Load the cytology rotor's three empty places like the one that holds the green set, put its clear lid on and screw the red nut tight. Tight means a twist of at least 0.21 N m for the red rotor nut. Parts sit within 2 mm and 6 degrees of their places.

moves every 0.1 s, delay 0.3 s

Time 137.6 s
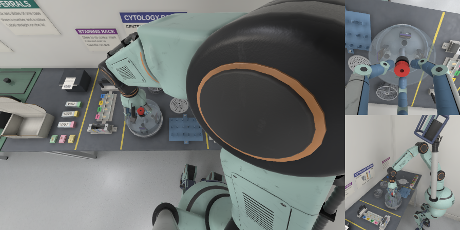C566 R465628315500600501403499526038t500473646i524513647m477514647e520518267 E517566

R500500500500442500500
R500500500500442500500
R500500500500443500500
R500500500500443500500
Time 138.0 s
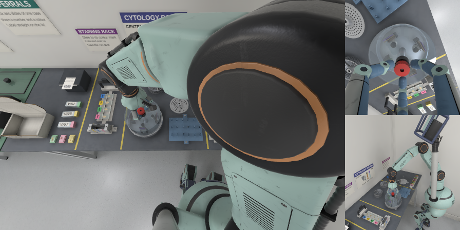C566 R465628315499600501412500452038t500473646i524513647m477514647e520518267 E517566

R500500500500442500500
R500500500501442500500
R500500500501446500500
R500500500500467500500
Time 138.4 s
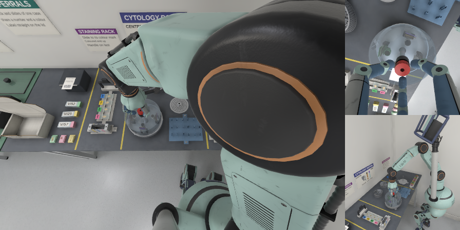C566 R465628315499600500491500400038t500473646i524513647m477514647e520518267 E517566

hold
R500500500500498500500
hold
hold
